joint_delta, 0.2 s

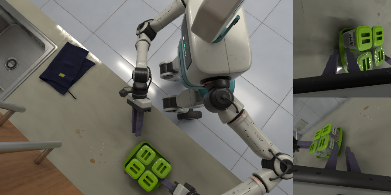R joints 53 -13 -64 91 -135 59 59, 373 332 62, 15 85 -50, 50 -50 -70, 23. L joints 91 130 -88 107 -61 70 21, 272 554 30, 52 -27 -81, 58 -58 57, 25. Torso joints 254. Camera 332 368 970, -2 -20 -98, -100 7 0

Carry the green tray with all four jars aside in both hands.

L500500500500500500500475
